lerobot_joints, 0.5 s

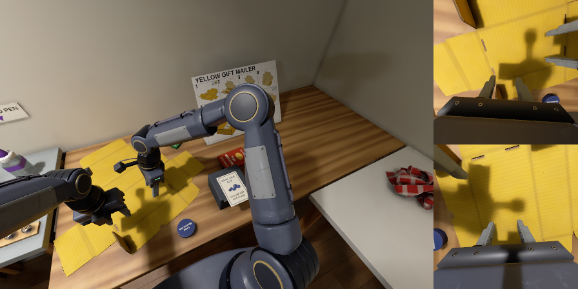R joints -9 48 26 90 -30 56 -54, 459 32 31, -7 20 -98, 98 22 -2, 50. L joints -25 17 -13 119 -15 45 22, 379 142 65, 5 -11 -99, -1 -99 11, 44. Torso joints 418. Base. Camera 46 -34 632, 62 -29 -73, -43 -90 0
{"right_j1.pos": -9.3, "right_j2.pos": 48.5, "right_j3.pos": 25.5, "right_j4.pos": 90.3, "right_j5.pos": -30.0, "right_j6.pos": 55.8, "right_j7.pos": -54.0, "right_grip.pos": 45, "left_j1.pos": -24.8, "left_j2.pos": 17.0, "left_j3.pos": -12.8, "left_j4.pos": 119.5, "left_j5.pos": -15.1, "left_j6.pos": 44.9, "left_j7.pos": 22.4, "left_grip.pos": 40, "t1.pos": 418.3, "forward.pos": 0.0, "left.pos": 0.0, "turn_left.pos": 0.0}

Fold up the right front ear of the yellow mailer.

{"right_j1.pos": -10.6, "right_j2.pos": 35.4, "right_j3.pos": 15.1, "right_j4.pos": 100.0, "right_j5.pos": -23.3, "right_j6.pos": 53.9, "right_j7.pos": -21.7, "right_grip.pos": 45, "left_j1.pos": -12.7, "left_j2.pos": 22.3, "left_j3.pos": -2.2, "left_j4.pos": 115.4, "left_j5.pos": -15.6, "left_j6.pos": 40.6, "left_j7.pos": -22.7, "left_grip.pos": 40, "t1.pos": 419.0, "forward.pos": 0.0, "left.pos": -0.1, "turn_left.pos": 0.0}
